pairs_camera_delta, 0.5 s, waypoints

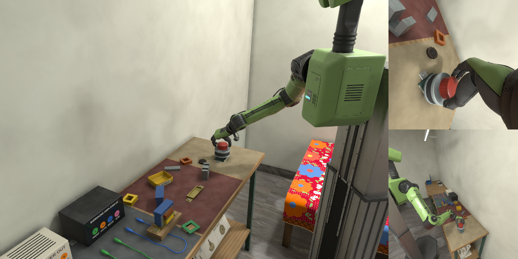R 160 86 1631, 18 62 76, -95 -9 30, 65, tips 15 7 124, 24 87 125, 6 87 126, -10 41 66. Camera 816, -1 -92 -40

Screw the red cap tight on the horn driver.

position x=+1 y=+2 z=+0 rotation rx=-0.6 ry=-39.3 rz=-17.3 grip=+1 thumb thumb_x=+0 thumb_y=+0 thumb_z=+0 index index_x=+0 index_y=+0 index_z=+0 middle middle_x=+0 middle_y=+0 middle_z=+0 ring ring_x=+0 ring_y=+0 ring_z=+0
